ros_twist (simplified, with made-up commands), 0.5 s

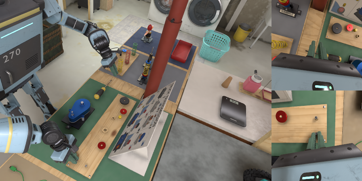R 573 -253 28, 41 7 -91, 18 -98 0, 8. L 491 285 115, 51 2 -86, 6 -100 1, 12. Base. Camera 841 -521 884, -17 68 -71, 91 39 16

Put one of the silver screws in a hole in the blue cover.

right_twist: {linear: {x: -0.003, y: 0.003, z: 0.030}, angular: {x: 0.00, y: 0.00, z: 0.00}}
right_gripper: {position: 0.000}
left_twist: {linear: {x: 0.000, y: 0.000, z: 0.000}, angular: {x: 0.00, y: 0.00, z: 0.00}}
left_gripper: {position: 0.012}
cmd_vel: {linear: {x: 0.000, y: 0.000}, angular: {z: 0.000}}
